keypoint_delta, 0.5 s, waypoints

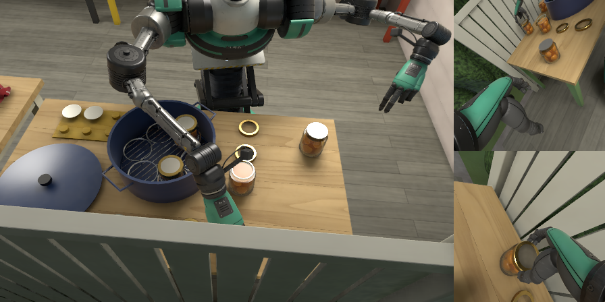R 24 751 302, 0 100 -1, 47 -1 -88, 68, tips 14 7 124, 24 89 125, 6 90 125, -10 43 56, -22 42 51. L 548 713 740, -1 100 0, 59 1 81, 83, tips 15 2 124, 24 -96 126, 6 -95 125, -10 -41 66, -21 -39 60. Base. Camera 854, 2 81 59, 100 -2 0

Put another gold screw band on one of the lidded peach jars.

R504506501575499489423500514t503513499i500493501m500494500r500500500l500500500 L499500499504501503497501497i500500500m500499501r500500500l500500500 B500500500
